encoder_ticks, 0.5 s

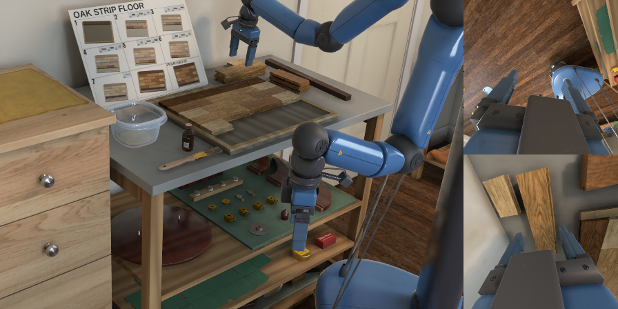R joints 34 37 71 -2 -100 100, 563 -554 876, 10 -10 -99, -71 69 -14, 74. L joints 39 7 108 0 -115 -39, 381 457 828, 0 0 -100, 0 -100 0, 94. Torso joints 641. Base. Camera 500 1690 1626, 3 -89 -45, -100 -7 7
2440,2464,2858,2030,913,3183,74,2489,2130,3277,2048,738,1607,94,641,0,0,2048

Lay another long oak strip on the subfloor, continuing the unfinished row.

2440,2453,2806,2030,975,3179,65,2489,2130,3277,2048,738,1607,94,641,0,0,2048
